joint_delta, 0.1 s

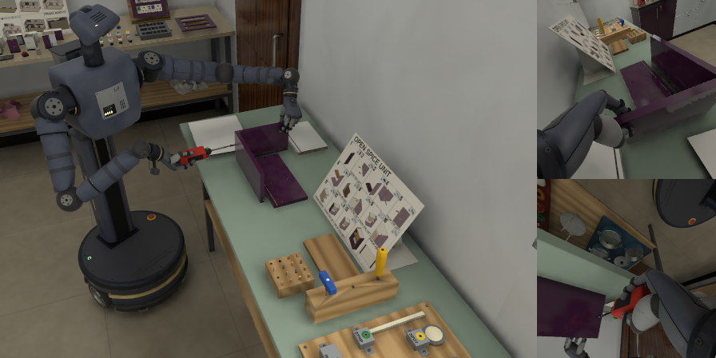R joints 30 20 -55 122 -134 64 15, 413 120 938, 44 90 -2, -27 11 -96, 25, tips 4 28 122, 21 58 122, 3 78 126, -12 80 121, -29 67 109. L joints 58 59 -36 54 100 -83 -34, 579 479 969, -16 -32 -94, -89 45 0, 9, tips 14 -34 124, 24 -57 125, 7 -58 125, -10 -43 56, -22 -42 51. Torso joints 685. Base. Camera 1642 -880 2086, -50 60 -63, 76 65 1

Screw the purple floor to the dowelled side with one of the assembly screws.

R503484500485498492505484t516543478i498484493m502476493r500492499l501498500 L492498500510507499504491t509452470i494524488m497523487r500500500l500500500 B500500500
